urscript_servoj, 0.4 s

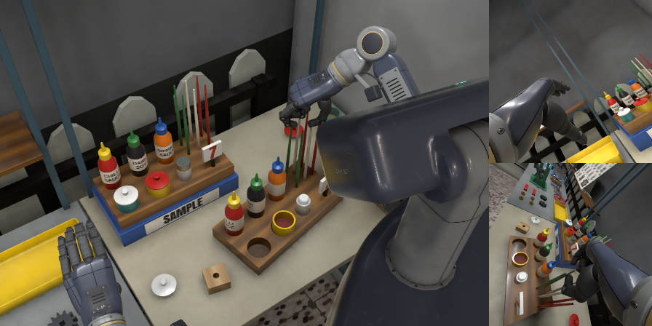R joints 86 51 -49 92 84 -99 -54, 400 -416 239, 9 8 -99, 70 70 12, 12, tips 17 28 106, 18 66 108, 6 43 74, -10 40 66, -21 39 59. L joints -46 -10 41 111 82 -24 -71, 507 79 254, 75 -43 -50, -43 25 -87, 96, tips 15 12 123, 21 -106 124, 4 -106 125, -13 -107 122, -28 -104 102. Torso joints 640. Base. Camera 2 336 1070, 39 -54 -75, -81 -59 0
servoj([1.5078, 0.8900, -0.8568, 1.6034, 1.4715, -1.7326, -0.9383]) # right
rq_move(224) # right
set_thumb([0.017, 0.028, 0.106]) # right
set_index([0.018, 0.066, 0.108]) # right
set_middle([0.006, 0.043, 0.074]) # right
set_ring([-0.010, 0.040, 0.066]) # right
set_little([-0.021, 0.039, 0.059]) # right
servoj([-0.8067, -0.1665, 0.7227, 1.9450, 1.4316, -0.4176, -1.2421]) # left
rq_move(0) # left
set_thumb([0.015, 0.012, 0.123]) # left
set_index([0.021, -0.106, 0.124]) # left
set_middle([0.004, -0.106, 0.125]) # left
set_ring([-0.013, -0.107, 0.122]) # left
set_little([-0.028, -0.104, 0.102]) # left
set_torso([0.640])
set_base([0.000, 0.000, 0.0000])

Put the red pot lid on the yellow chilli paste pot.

servoj([1.5027, 0.8979, -0.8512, 1.6018, 1.4774, -1.7360, -0.9319]) # right
rq_move(207) # right
set_thumb([0.018, 0.021, 0.115]) # right
set_index([0.017, 0.075, 0.119]) # right
set_middle([0.005, 0.044, 0.086]) # right
set_little([-0.022, 0.040, 0.058]) # right
set_base([0.000, 0.000, -0.0001])
